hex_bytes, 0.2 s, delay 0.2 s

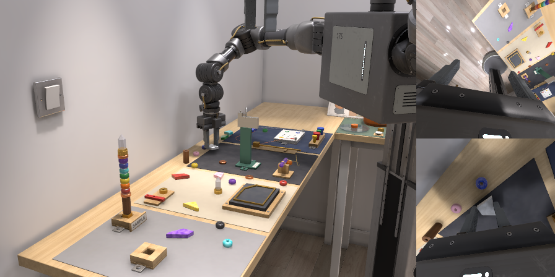R 9 511 1575, 0 100 0, 79 0 62, 35. L 93 24 786, 0 100 0, -18 0 98, 110. Base. Camera 542, 0 29 96, 100 1 0

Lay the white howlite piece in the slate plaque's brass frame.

63D64975E7FD8024C5B8D800800800800800800000800800800
